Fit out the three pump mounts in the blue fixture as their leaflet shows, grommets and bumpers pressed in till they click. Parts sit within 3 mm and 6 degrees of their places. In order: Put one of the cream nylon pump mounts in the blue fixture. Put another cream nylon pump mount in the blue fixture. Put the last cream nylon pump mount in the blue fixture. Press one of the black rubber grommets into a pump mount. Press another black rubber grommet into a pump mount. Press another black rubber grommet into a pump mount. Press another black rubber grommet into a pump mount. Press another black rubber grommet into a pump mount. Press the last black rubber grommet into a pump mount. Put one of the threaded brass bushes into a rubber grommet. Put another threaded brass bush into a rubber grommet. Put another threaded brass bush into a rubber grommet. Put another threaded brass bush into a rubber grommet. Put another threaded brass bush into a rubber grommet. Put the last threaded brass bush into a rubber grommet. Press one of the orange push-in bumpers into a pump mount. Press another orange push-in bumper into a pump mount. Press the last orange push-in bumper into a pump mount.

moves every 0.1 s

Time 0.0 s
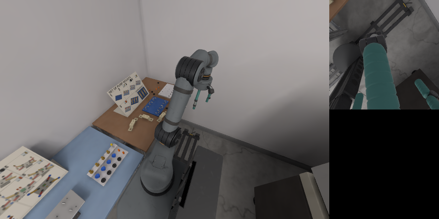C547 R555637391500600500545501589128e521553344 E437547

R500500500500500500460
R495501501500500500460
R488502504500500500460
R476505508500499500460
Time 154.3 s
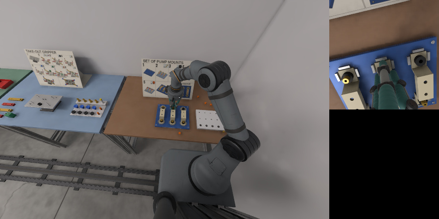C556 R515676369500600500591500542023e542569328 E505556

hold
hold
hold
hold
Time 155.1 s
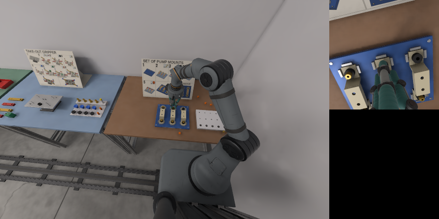C556 R516671369500600500591500542020e543567327 E505556

R512462493500504500504
R526474485500509500500
R540492477500514499500e528489476
R547503474499516499500
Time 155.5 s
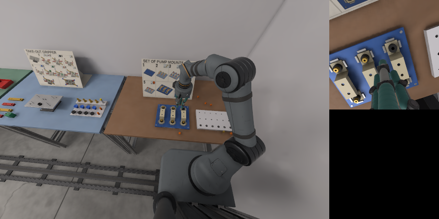C556 R528663362500600501596499527024e552560318 E505556

R548506473499517500500
R547508474499517500500
R547508474499516500500
R547507473500516500500
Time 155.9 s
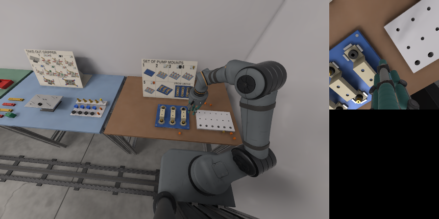C556 R549666350500600500600500502024e564556308 E505556

R547507473500517500500
R547507473499517500500
R547507474499516500500
R547507474499516499500
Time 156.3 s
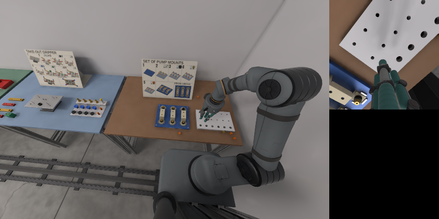C556 R569669339499600500598501478024e574553298 E505556

R547508474499517499500
R547508474500517500500
R547507474500516500500e522501480
R546506474500516499500e522502481
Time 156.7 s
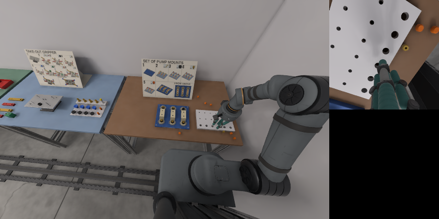C556 R586672329499600500590501457024e584553290 E505556

R543507476500515499500e520501486
R531508483500511499500e516502497
R517509491499506499500
R506506496
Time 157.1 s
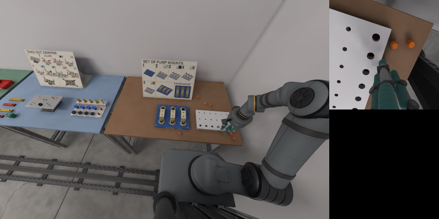C556 R600676321500600500582500442024e591554287 E505556

R502502499
R500500500500500500500
hold
R500500500
R500500499
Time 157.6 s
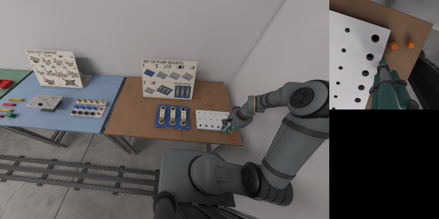C556 R600676321500600500582500442024e591554288 E505556

R499504496
R499508493
R499510495
R500510499
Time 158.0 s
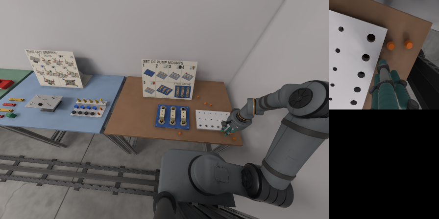C556 R600679319500600500582500442024e592555288 E505556

R500506500
hold
hold
R500500500500500500493
